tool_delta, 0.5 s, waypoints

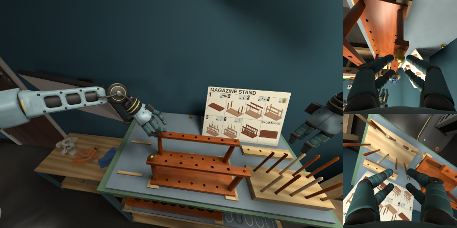R 417 332 242, 0 100 0, -93 0 -38, 27, tips 19 -21 131, 19 22 131, -19 21 131, -19 -21 131. L -44 393 361, 61 79 3, -4 0 100, 24, tips 18 20 131, 19 -20 131, -19 -19 131, -19 19 131. Base. Head 7 41. Camera 1418, 0 66 75, 100 0 0

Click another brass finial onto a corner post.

R500500500500500500499t500499500i500500500m500500500r500500500 L494499490500500500490t500495500i500505500m500503500r500496501 B501500500
